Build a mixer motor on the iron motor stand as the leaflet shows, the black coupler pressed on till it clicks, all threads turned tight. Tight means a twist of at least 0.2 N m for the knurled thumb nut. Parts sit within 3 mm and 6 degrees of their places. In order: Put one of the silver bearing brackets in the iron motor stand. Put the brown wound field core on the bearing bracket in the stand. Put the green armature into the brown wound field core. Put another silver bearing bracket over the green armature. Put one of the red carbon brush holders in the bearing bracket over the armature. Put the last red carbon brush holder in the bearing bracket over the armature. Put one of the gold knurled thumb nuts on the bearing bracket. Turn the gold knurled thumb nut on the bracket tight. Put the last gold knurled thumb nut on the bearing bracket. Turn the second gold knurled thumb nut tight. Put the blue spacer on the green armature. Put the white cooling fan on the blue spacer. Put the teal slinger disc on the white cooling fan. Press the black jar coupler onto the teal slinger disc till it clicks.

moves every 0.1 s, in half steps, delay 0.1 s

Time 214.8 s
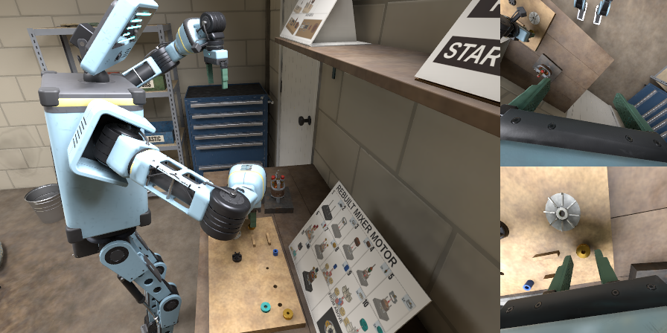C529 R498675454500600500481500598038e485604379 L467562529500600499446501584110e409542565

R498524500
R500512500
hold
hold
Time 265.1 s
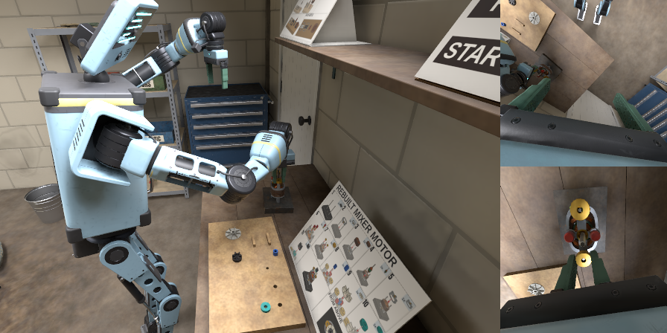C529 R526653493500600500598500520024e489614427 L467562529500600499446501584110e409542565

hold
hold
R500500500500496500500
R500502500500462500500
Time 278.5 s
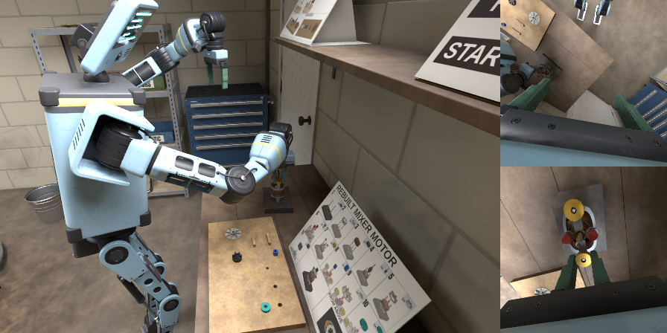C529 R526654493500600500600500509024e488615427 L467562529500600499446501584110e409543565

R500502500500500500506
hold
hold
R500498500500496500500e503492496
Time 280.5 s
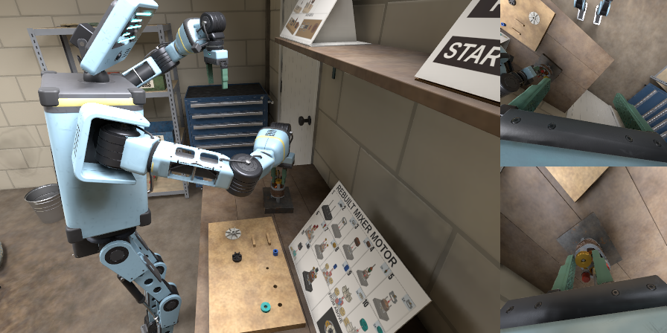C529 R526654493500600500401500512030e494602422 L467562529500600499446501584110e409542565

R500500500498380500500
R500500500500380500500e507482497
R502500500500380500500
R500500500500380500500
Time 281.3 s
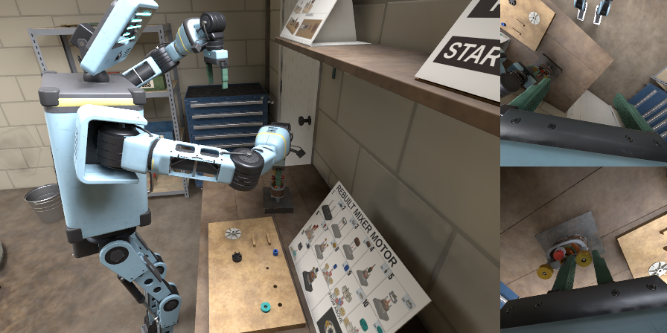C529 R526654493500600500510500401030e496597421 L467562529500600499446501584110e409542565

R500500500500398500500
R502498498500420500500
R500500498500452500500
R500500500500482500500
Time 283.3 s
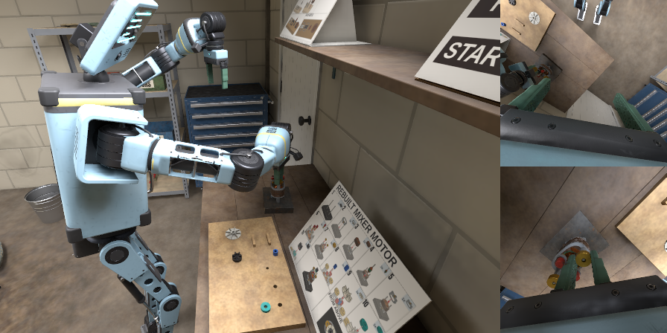C529 R526654493500600500436500423024e495599421 L467562529500600499446501584110e409542565

R500500500500620500500e498508500
R500500500500620500500
R500500500500620500500
R500502500500620500500
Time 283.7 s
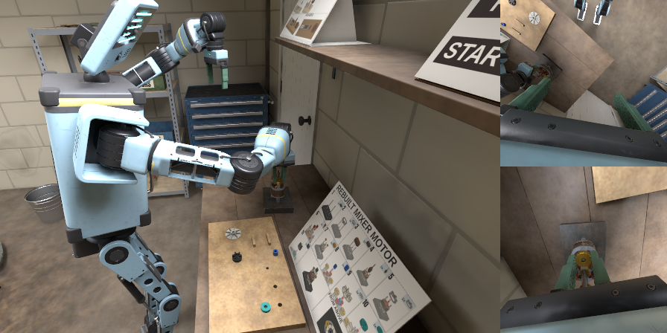C529 R526654493500600500400500491024e495601422 L467562529500600499446501584110e409543565

R500502500500620500500
R500502500500620498500e496510501
R500502500500620498500
R500502500500620500500
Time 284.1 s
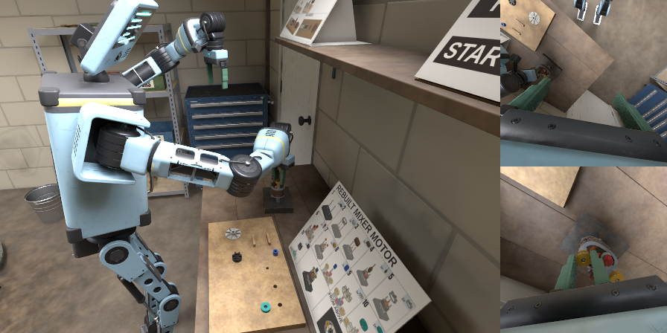C529 R526654493500600500439500579024e493604423 L467562529500600500446501584110e409542565

R500502500500620500500
R500502500500620500500
R500502500500620500500
R500502500500620500500e493514503
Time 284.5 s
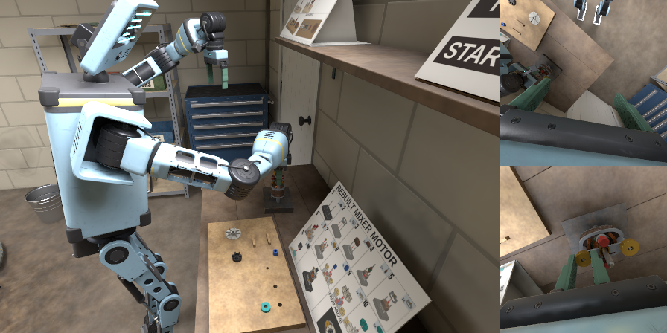C529 R526654493500600500523500597024e492609424 L467562529500600499446501584110e409542565

R500502500500620498500
R500502500500620498500
R500502500502620500500
R500502500502610500500
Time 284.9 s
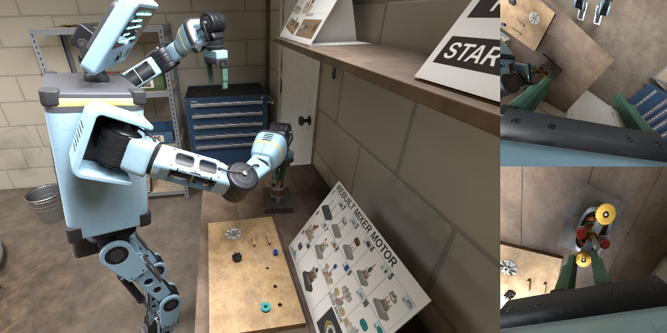C529 R526654493500600499585500552024e490611425 L467562529500600499446501584110e409543565

R500502500500592498500
R500502500500558498500e496506501
R500502500500522500500
hold
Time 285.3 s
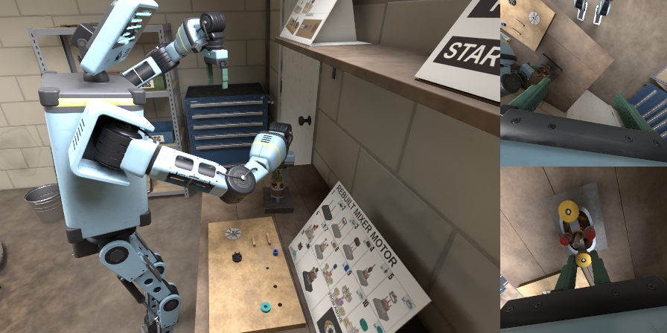C529 R526654493500600500600500499024e489614427 L467562529500600500446501584110e409542565

R500502500500500500500
hold
R500502500500500500510
R500502500500500500505
hold
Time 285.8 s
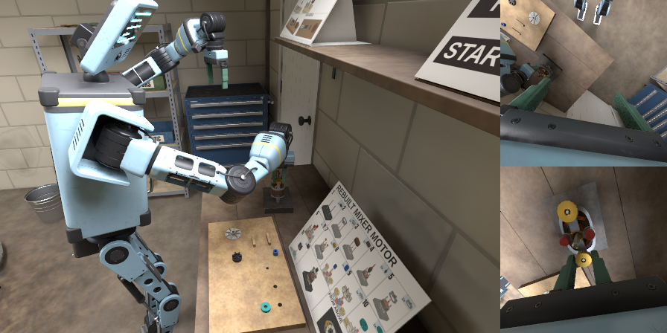C529 R526654493500600500600500498033e489614427 L467562529500600499446501584110e409542565

hold
R500498500500496500500
R500500500500470500500
R500500500500438500500
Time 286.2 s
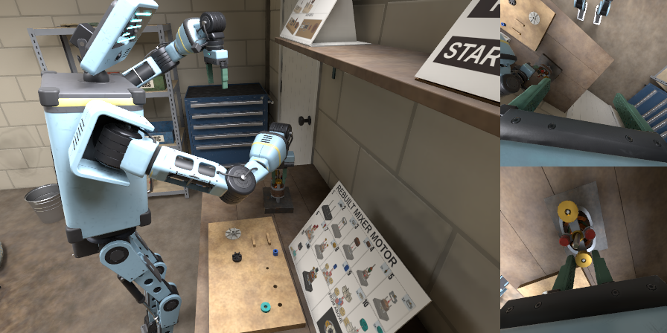C529 R526654493500600500600500502029e489614427 L467562529500600499446501584110e409542565

R500500500500408500500
R500498500500390500500
R500498500500382500500
R500500500500380500500e512476490
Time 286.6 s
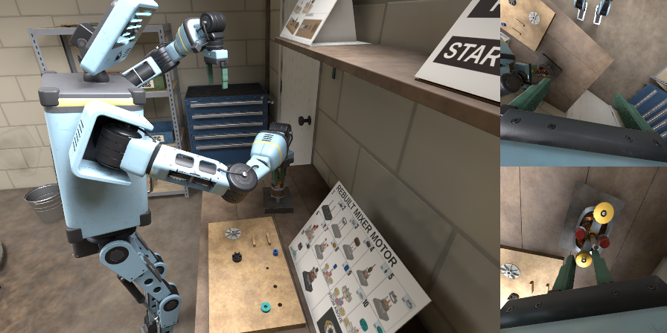C529 R526654493500600500567500574029e490611425 L467562529500600499446501584110e409542565

R500500500500380500500
R500500498500380500500
R500500500500380502500
R500500500498380500500
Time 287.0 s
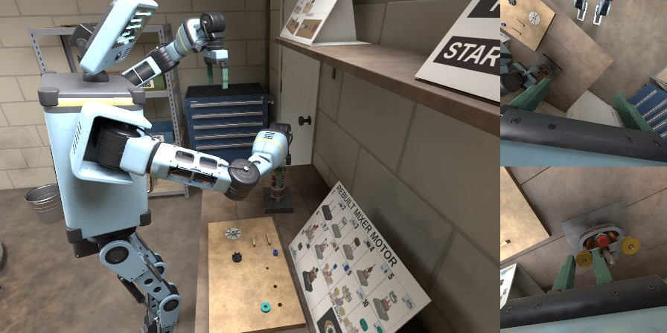C529 R526654493500600500483500599029e492607423 L467562529500600499446501584110e409542565

R500498500498380500500
R500500500500380500500e509480495
R502500500500380500500
R500500500500380500500
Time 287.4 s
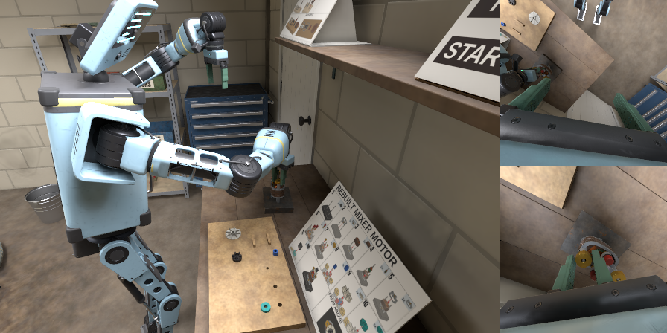C529 R526654493500600500419500558029e493604422 L467562529500600499446501584110e409542565

R500500500500380502500
R500498500500380500500
R500500500500380500500
R500500500498380500500e507484497
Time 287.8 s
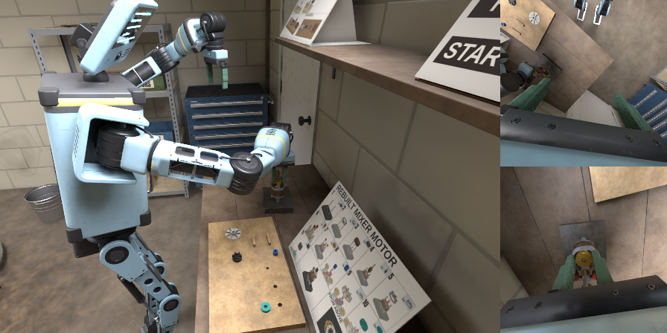C529 R526654493500600500404500473029e494601422 L467562529500600499446501584110e409542565

R500500500500380500500
R500500500500380500500
R500498502500380500500
R500500500500380500500
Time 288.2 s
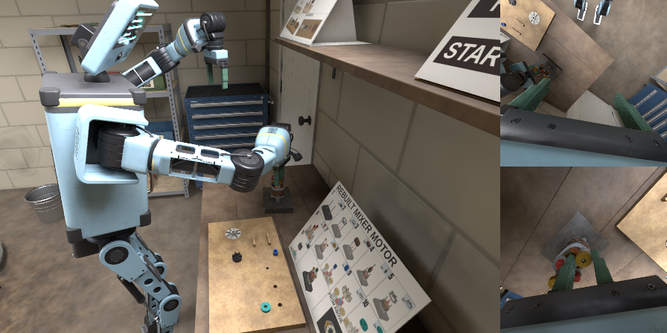C529 R526654493500600500472500404029e496598421 L467562529500600500446501584110e409542565

R500502500500380500500e502484498
R500500500500382500500
R500498500500392500500
R500502498500408500500
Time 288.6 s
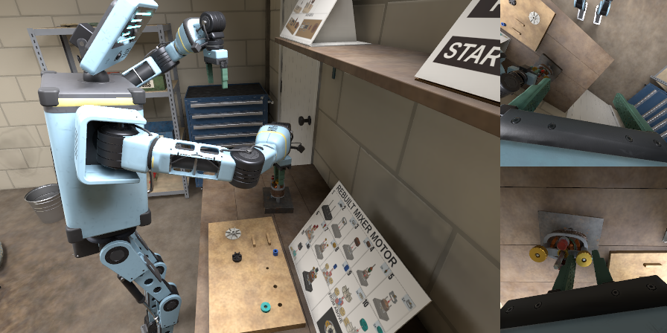C529 R526654493500600500554500416029e496596421 L467562529500600499446501584110e409542565

R502498500500442500500
R500498500500478500500
R498500500500496500500
hold
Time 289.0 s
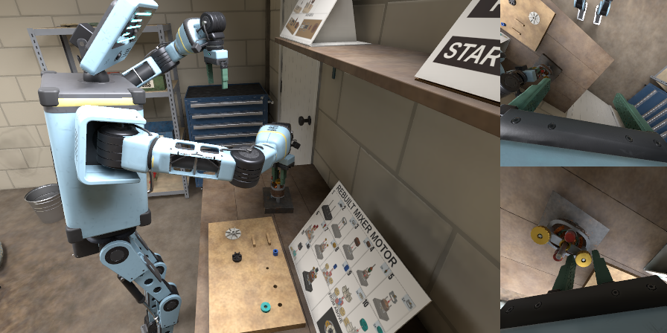C529 R526654493500600500574500433029e496595421 L467562529500600499446501584110e409542565

R500500500500500500483
hold
hold
hold
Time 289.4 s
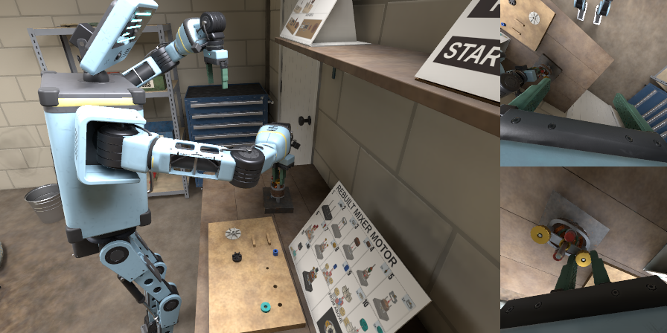C529 R526654493500600500574500433024e496595421 L467562529500600499446501584110e409542565

R500500500500504500500
R500500500500528500500
R500500500500560500500
R500500500500590500500
R500502500500610500500e500504500
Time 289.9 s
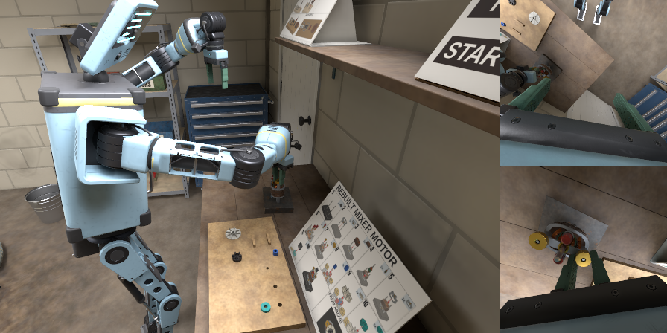C529 R526654493500600500558500418024e496596421 L467562529500600499446501584110e409542565

R500502500500618500500
R500502500500620500500
R500502500500620500500
R500502500500620500500
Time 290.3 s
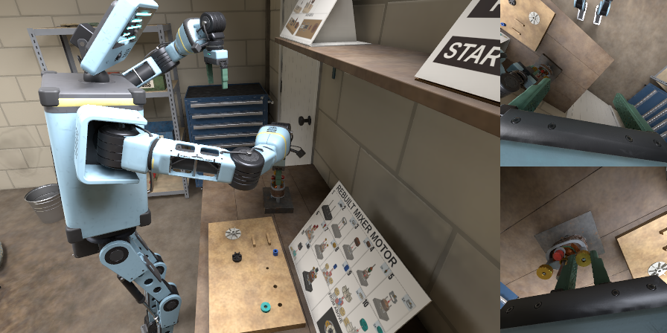C529 R526654493500600500477500403024e496597421 L467562529500600499446501584110e409542565

R500502500500620500500
R500502500500620500500e498508500
R500502498500620498500
R500502498500620498500
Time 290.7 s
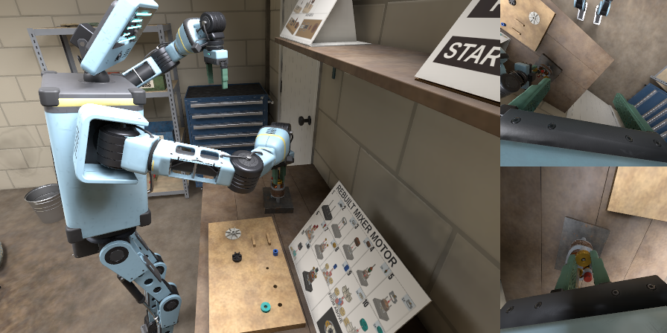C529 R526654493500600500410500457024e495600422 L467562529500600499446501584110e409543565

R500502498500620500500
R500502498502620500500
R500502498502622500500
R500502500500622500500e495510503
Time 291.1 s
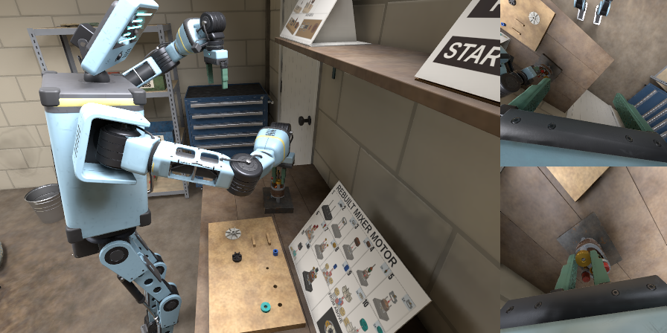C529 R526654493500600500410500544024e494603422 L467562529500600499446501584110e409543565

R498502500500620500500
R498502500500620500500
R498502500500620500500
R498502500500618500500
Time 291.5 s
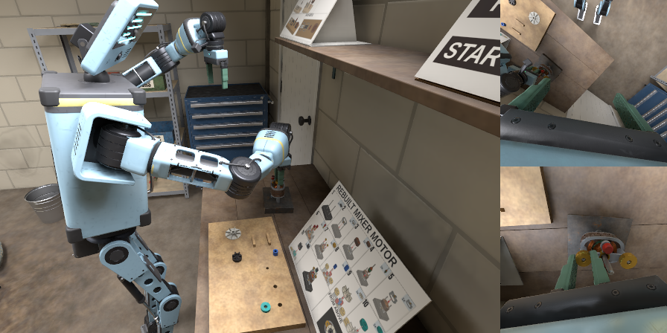C529 R526654493500600500490500599024e492607423 L467562529500600499446501584110e409543565

R498502500500608500500
R498502500500594500500e493510503
R498502500502580500500
R500502500502568500500
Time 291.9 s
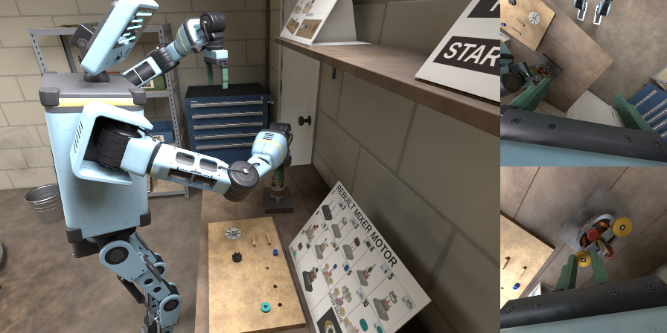C529 R526654493501600500555500584024e491610424 L467562529500600499446501584110e409542565

R500502500500560500500
R500502500500554500500
R500502500500544500500
R500502500500536500500
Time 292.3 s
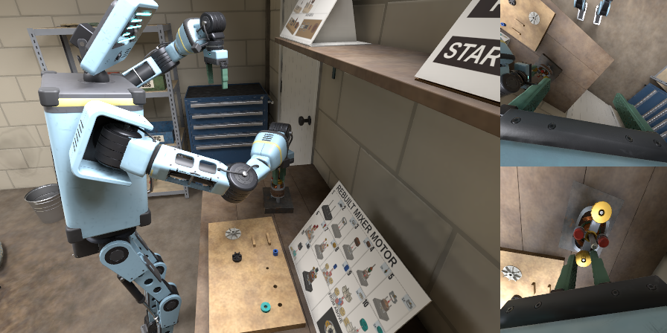C529 R526654493500600500586500551024e490612425 L467562529500600499446501584110e409542565

R500502500500524500500
hold
hold
R500502500500502500510
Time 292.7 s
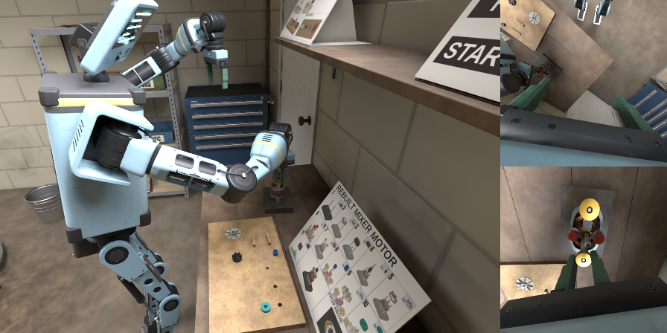C529 R526654493500600500593500536024e490613426 L467562529500600499446501584110e409542565

R500502500500502500506
hold
hold
hold
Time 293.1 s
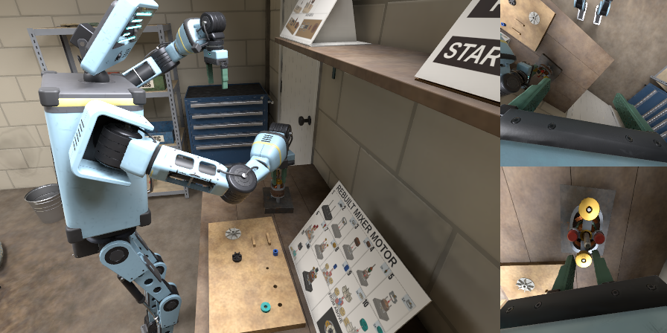C529 R526655493500600500594500535030e489613426 L467562529500600499446501584110e409542565

hold
R500498500
R498484498
R499468494500498500500
R498462473500486500500e512480471
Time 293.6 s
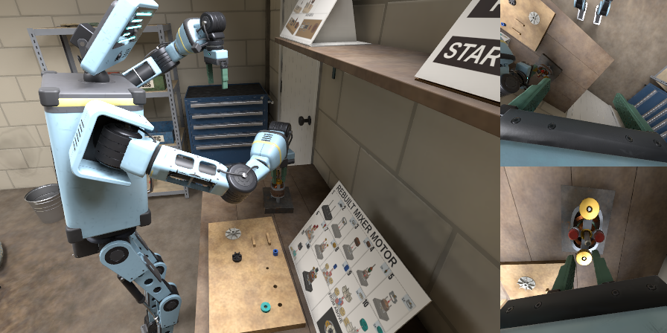C529 R526652492500600500594500535030e490612426 L467562529500600499446501584110e409542565

R494468447500474500500e517474438
R492484414500460500500e512480405
R490504389500446502500e498492385
R485520377500438502500e486496375
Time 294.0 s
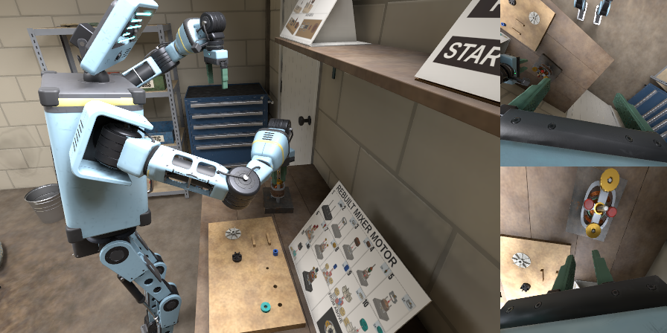C529 R524647475501600500580499560030e492608407 L467562529500600499446501584110e409542565

R486528375500438502500e476492373
R486536375498440502500e469484378
R487542377498440500500
R489548381500440500500
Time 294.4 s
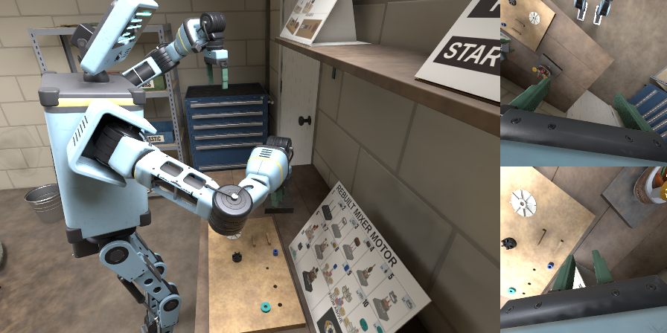C529 R521655448501600500544500590030e485605380 L467562529500600499446501584110e409543565

R489552383500442502500
R489552395500450502500
R492552414500458500500
R494544443500470500500
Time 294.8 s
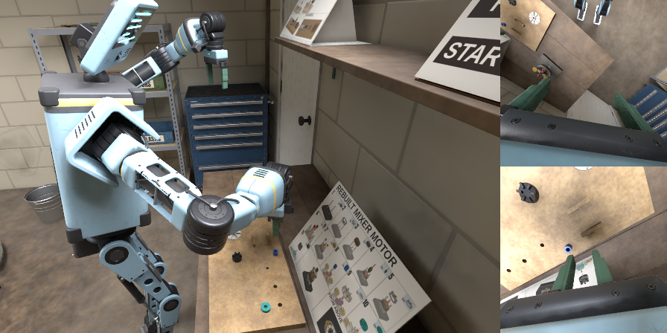C529 R519666426500600500508500600030e476598362 L467562529500600499446501584110e409542565

R497534465498482500500
R500524484498492500500
R501516494
R500508498
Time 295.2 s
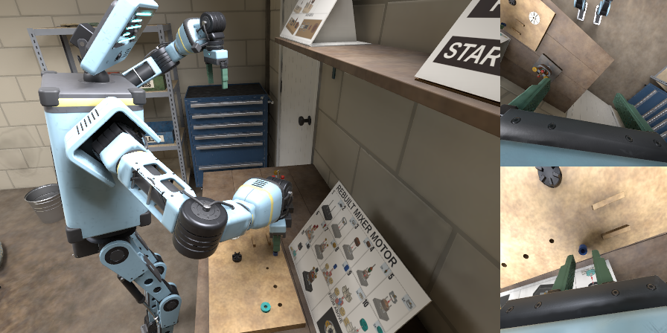C529 R519672421500600500499500600030e475597360 L467562529500600499446501584110e409542565

hold
hold
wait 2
R498516502
R496530501502498502500
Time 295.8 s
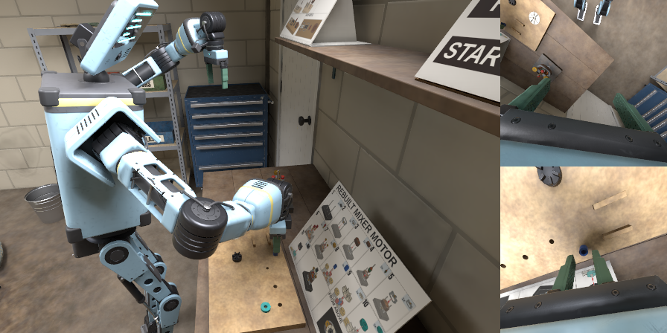C529 R518672421500600500500500600030e475597360 L467562529500600499446501584110e409542565

R496534501
R500526500500500500500
R500516500
hold
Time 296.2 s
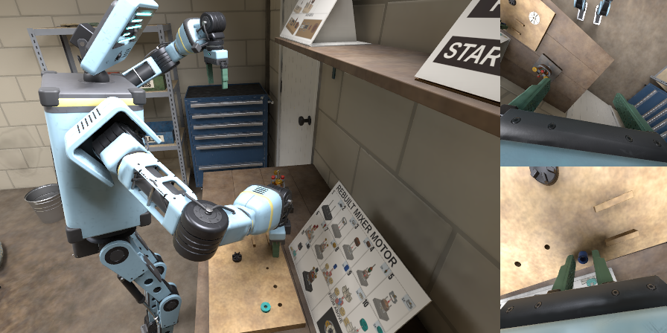C529 R518679421499600500499500600030e475600362 L467562529500600499446501584110e409542565

R500500500
hold
R500500500500500500476
hold
hold
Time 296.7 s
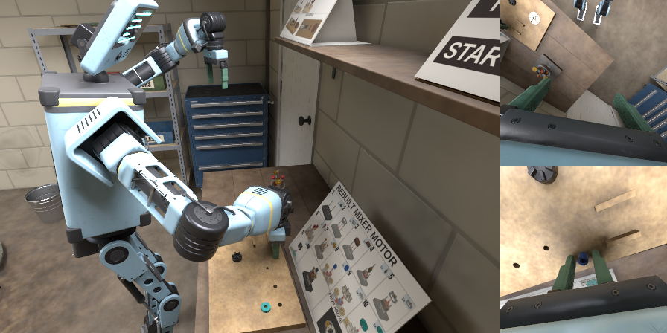C529 R518679421500600500499500600018e475600362 L467562529500600499446501584110e409542565

hold
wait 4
R500496500
R500482502
R501464506
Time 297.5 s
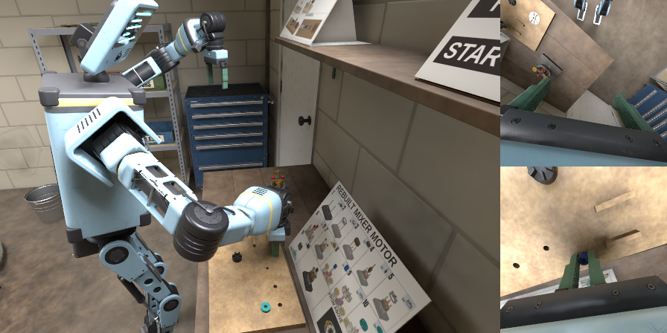C529 R518679421500600500499500600016e474600362 L467562529500600499446501584110e409542565

R504448529
R504440553
R507436580
R508436598
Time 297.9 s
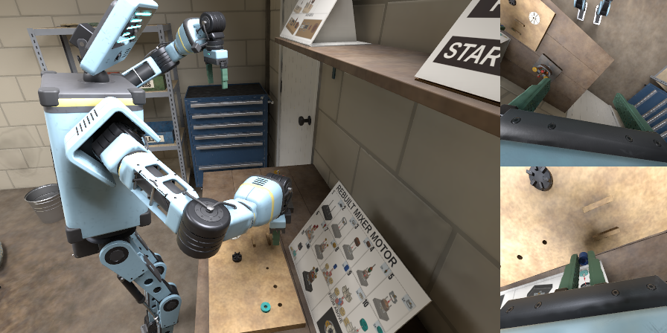C529 R518669427500600500499500600016e477599364 L467562529500600500446501584110e409542565

R511438607
R510444611
R510448613
R510450613
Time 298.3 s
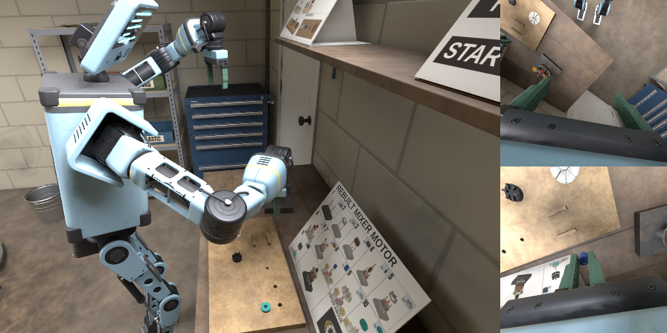C529 R521655450500600500499500600016e485606381 L467562529500600500446501584110e409542565

R512452615
R510456617e531478609
R509460617e527464609
R512464615e517466609
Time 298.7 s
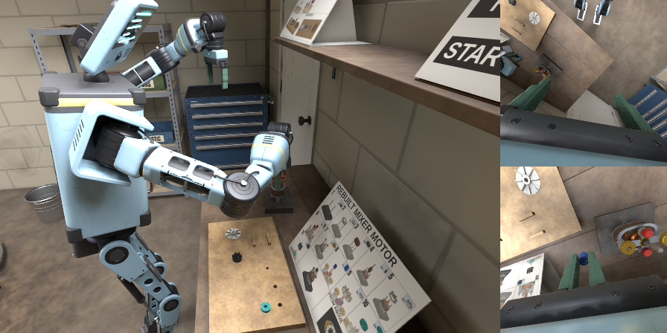C529 R523644478500600499499501600016e494603411 L467562529500600500446501584110e409542565

R510476602
R508486586502498498500
R508498560
R505508537
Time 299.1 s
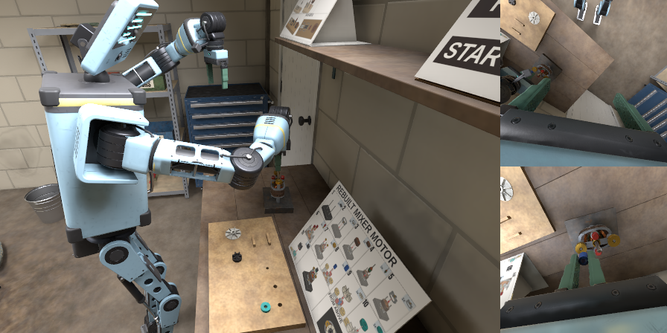C529 R525639497500600500498500600016e495599427 L467562529500600499446501584110e409542565

R501512518500500500500
R501510506
hold
R500502500
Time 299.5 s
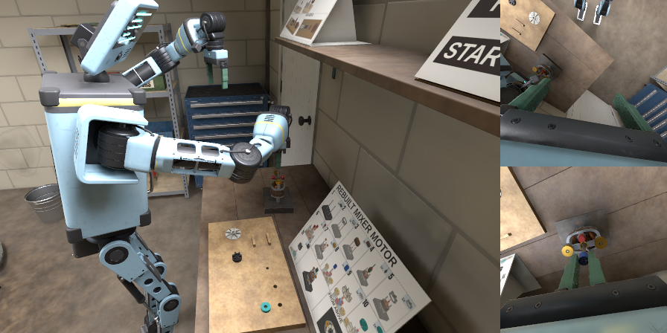C529 R526641502500600500498500600016e494599432 L467562529500600500446501584110e409542565

hold
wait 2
R500504500
R500508500
R502510500
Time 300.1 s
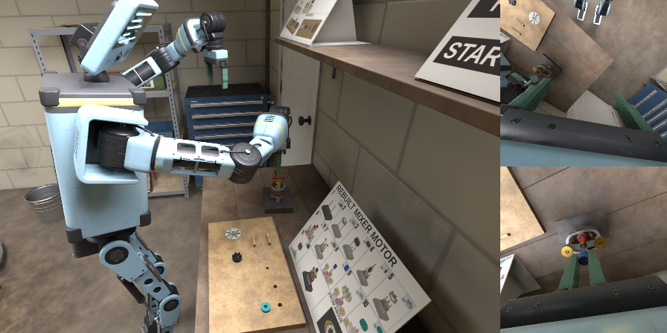C529 R526642502500600500498500600016e494599432 L467562529500600499446501584110e409543565

R502510500
R500512500
R500512500
R500510500502500498500
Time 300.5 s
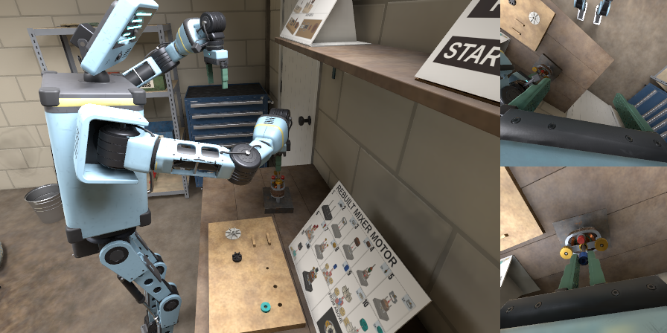C529 R526644502500600500498500600016e493600433 L467562529500600499446501584110e409543565

R500510500
R500512498500500500500
R500512500
R500512500
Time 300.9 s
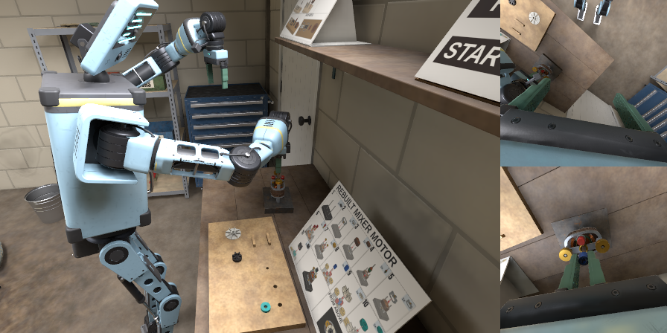C529 R526647502500600500498500600016e493601432 L467562529500600499446501584110e409543565

R500512500
R500512500
R500510500
R502510500
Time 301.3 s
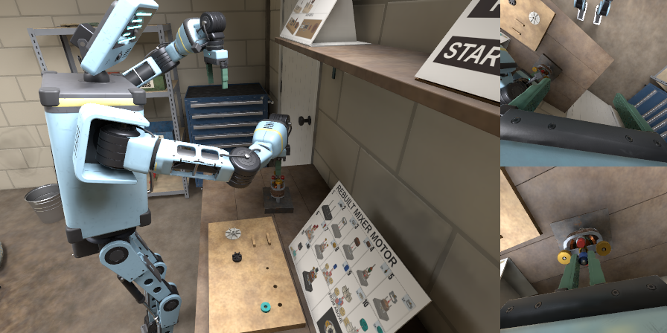C529 R526649502500600500498500600016e493602432 L467562529500600499446501584110e409543565

R502512500
R500512500
R500512500
R500510500
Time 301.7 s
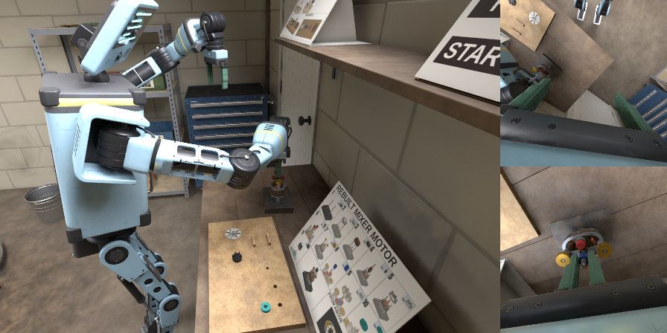C529 R526652502500600500498500600016e492604432 L467562529500600499446501584110e409543565

R500510500
R500510500
R500512500
R500508500
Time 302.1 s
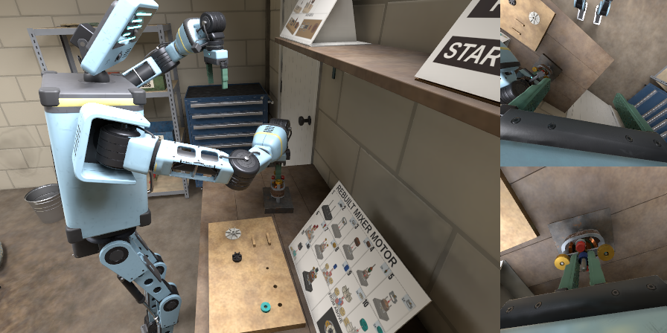C529 R526654502500600500498500600016e492604432 L467562529500600499446501584110e409543565

hold
hold
R500500500
hold
hold
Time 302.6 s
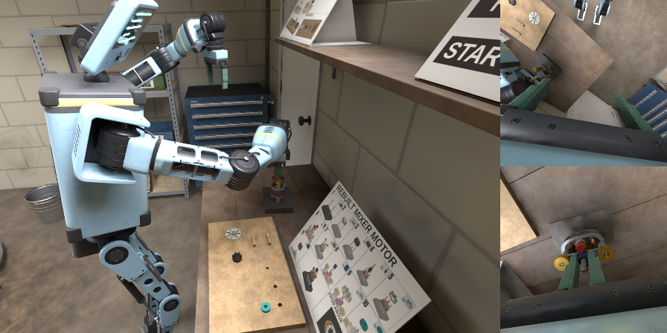C529 R526654502500600500498500600016e492605432 L467563529500600499446501584110e409543565

hold
R500500500500500500510
R500500500500500500508
hold
hold
